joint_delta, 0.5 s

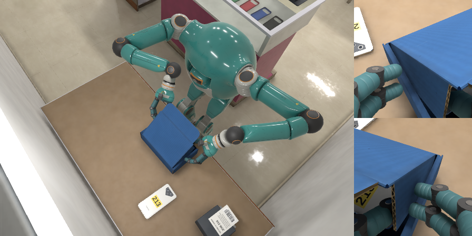R joints 109 41 -63 127 48 -91 171, 484 55 103, 67 31 -67, 43 -91 0, 0, tips 0 -11 146, 12 9 146, -12 2 144. L joints 100 114 -73 130 -84 34 -79, 505 283 104, 61 -40 -68, -55 -83 -1, 26, tips 0 24 146, 12 -20 147, -12 -18 146. Torso joints 392. Base. Camera 830 462 1134, -36 -30 -89, -73 68 6

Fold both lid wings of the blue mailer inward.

R497503500499505506493500t500526484i500477488m500487493 L500538505532524503482499t500498500i500500500m500498500 B500500500
